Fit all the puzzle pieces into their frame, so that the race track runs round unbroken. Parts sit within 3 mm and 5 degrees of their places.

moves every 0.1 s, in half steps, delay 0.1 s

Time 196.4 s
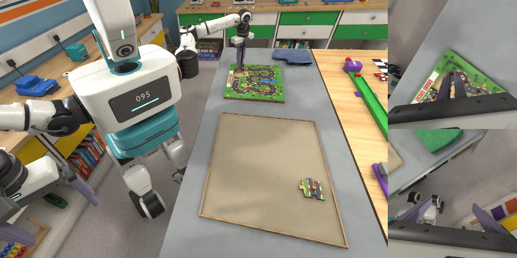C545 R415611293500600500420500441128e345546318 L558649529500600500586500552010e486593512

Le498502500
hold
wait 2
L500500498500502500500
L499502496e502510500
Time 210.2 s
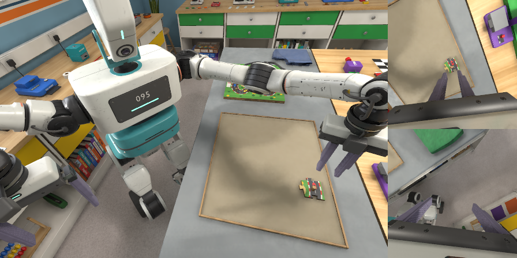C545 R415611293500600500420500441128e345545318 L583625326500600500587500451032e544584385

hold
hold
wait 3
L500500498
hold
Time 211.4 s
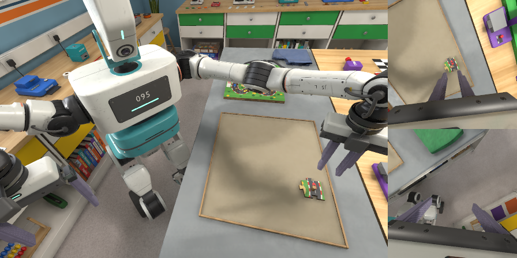C545 R415611293500600500420500441128e345545318 L583624326500600500587500451032e543582384

L522454503489498488500
L521442507488498486500e527484540
L516440514488500486500e533474553
L507448523491502489500e532474561
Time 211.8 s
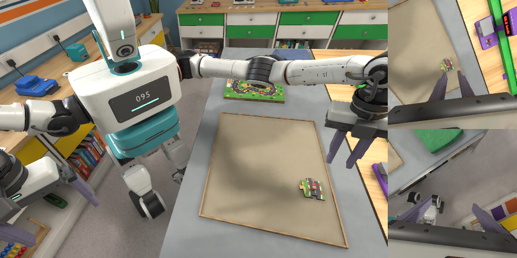C545 R415611293500600500420500441128e345546318 L587614327508599493587489452032e547579389

L495464534495502493500e531476567
L484484544498502498500e531478573
L474506555504502503500e528482574
L466524560509502509500e521484571
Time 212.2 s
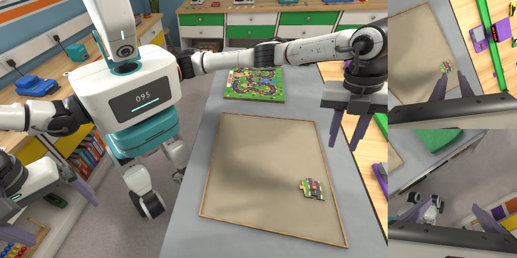C545 R415612293500600500420500441128e345546318 L587606334515598489585481451032e554574404

L459536563510500515500e515488565
L459542563512498518500e512496558
L462538555510498515500e510498546
L470528540508498513500e504496533
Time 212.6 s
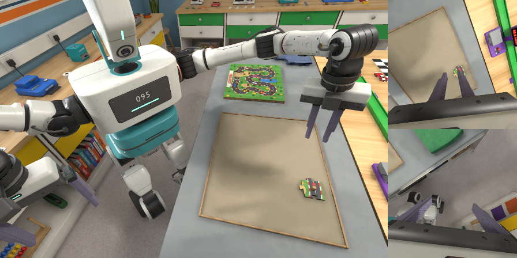C545 R415611293500600500420500441128e345545318 L578613348506600496586492450032e558572419

L483516524e502496516
L493506507503500505500
hold
L500500500500500500500
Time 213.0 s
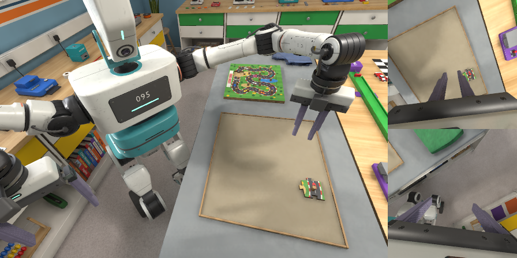C545 R415611293500600500420500441128e345545318 L574618354500600500587500451032e559571424

hold
L502500498
L506510485
L511524467
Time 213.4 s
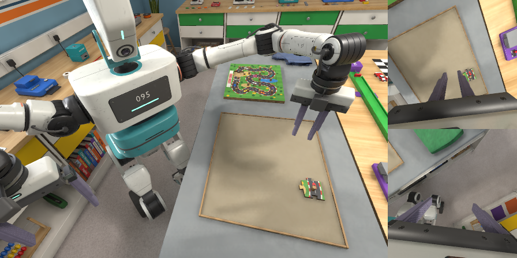C545 R415611293500600500420500441128e345545318 L574618354500600500587500451032e559571424

L517544450
L522558438
L523568433
L523570433498500498500
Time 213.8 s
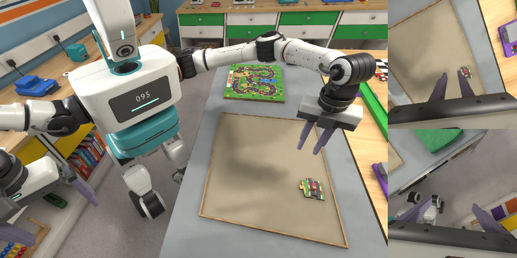C545 R415611293500600500420500441128e345545318 L578627343499600500587501451032e557574414

L522568440
L519560450
L513544461
L509530475
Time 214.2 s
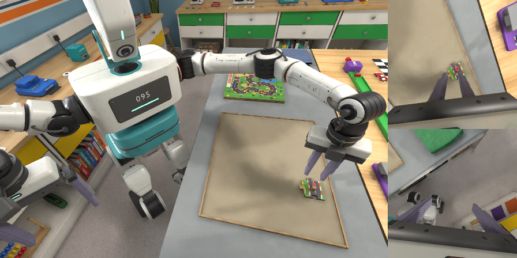C545 R415611293500600500420500441128e345545318 L582641330500600500587500451032e553581399

L506518487
L503508492
hold
hold
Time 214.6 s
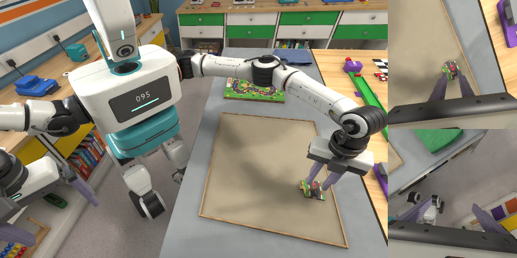C545 R415611293500600500420500441128e345545318 L583646326500600500587500451032e551583394

hold
L500500500
Le502514500
Le502526498
Le501528494
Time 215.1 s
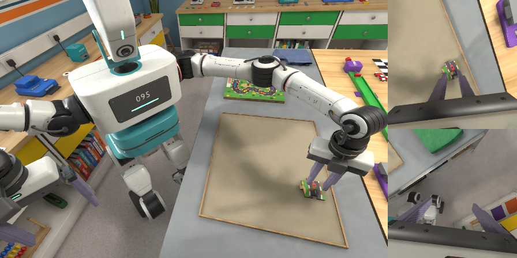C545 R415611293500600500420500441128e345546318 L583646326500600499587499451032e551585394

Le501526496
Le499528492
Re500502500 Le495524493
Le493524491
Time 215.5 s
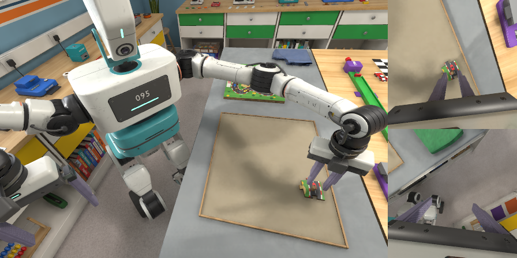C545 R415611293500600500420500441128e345545318 L583646326500600499587499451032e551591393

Le493522489
Le490528486
Le490530486
Le490532486
